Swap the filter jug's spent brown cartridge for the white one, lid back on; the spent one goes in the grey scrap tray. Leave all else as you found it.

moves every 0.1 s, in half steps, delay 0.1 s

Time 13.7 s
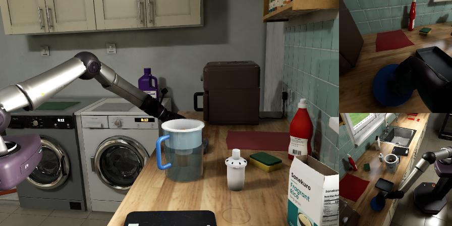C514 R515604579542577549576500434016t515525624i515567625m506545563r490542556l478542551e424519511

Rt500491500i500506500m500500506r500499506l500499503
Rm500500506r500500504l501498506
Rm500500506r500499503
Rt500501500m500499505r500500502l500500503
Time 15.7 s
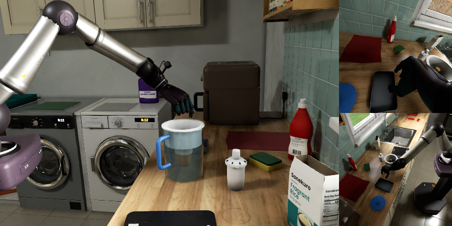C514 R511570527522594527579499438025t515519624i515575625m506544574r490540566l479539560e419481477

R490438360480496516500
R488440360480496516500
R488444358480498516500e462466440
R488448358480496516500e463470448
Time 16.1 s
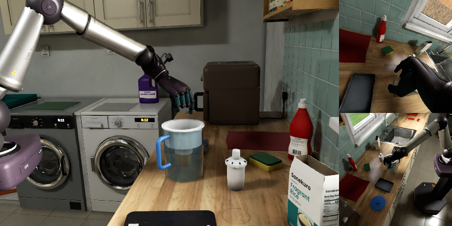C514 R510561506514597517580499440025t515519624i515575625m506544574r490540566l479539560e414474465

R490460360478496518500
R492474366478496518500
R491496389480496516500
R494516421483498512500
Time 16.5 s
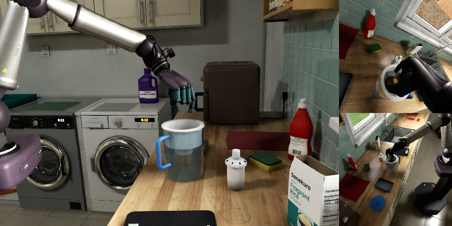C514 R508555484505600506581500442025t515519624i515575625m506544574r490540566l479539560e409470457

R495522455489498509500
R498518480
hold
hold
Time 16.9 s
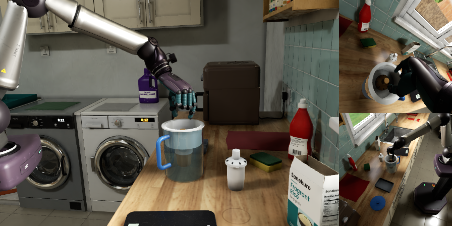C514 R507558477500600500582500443025t515519624i515575625m506544574r490540566l479539560e410470455

hold
hold
R498512498
R498526498
R498546500
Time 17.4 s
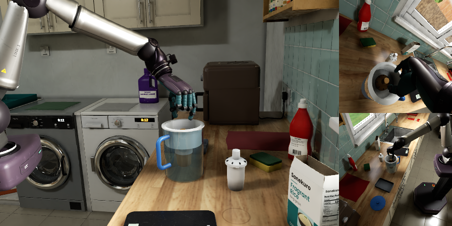C514 R508559477500600500582500443025t515519624i515575625m506544574r490540566l479539560e410470455

R498556500
R498556500
R498550498
R498540498
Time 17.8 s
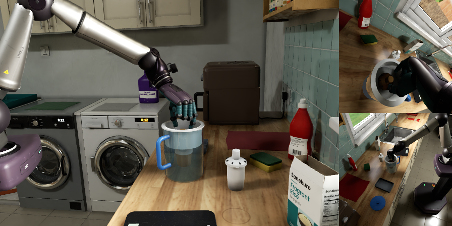C514 R508567477500600500582500443025t515519624i515575625m506544574r490540566l479539560e413472456

R498532498
R496522500
hold
R498504498
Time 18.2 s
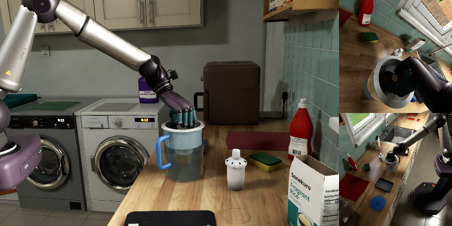C514 R508573477500600500582500443025t515519624i515575625m506544574r490540566l479539560e415474457

R498500498
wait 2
Rt500505500i500496500
hold
Ri500495500
